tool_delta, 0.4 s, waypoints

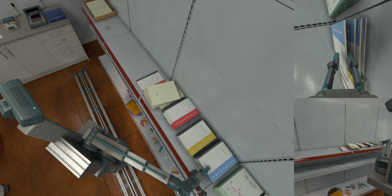R 416 1043 0, 79 38 48, -38 92 -10, 22. Base. Camera 1115, 1 89 46, 100 -1 0

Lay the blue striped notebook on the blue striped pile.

R502505484469504500499 B500500500
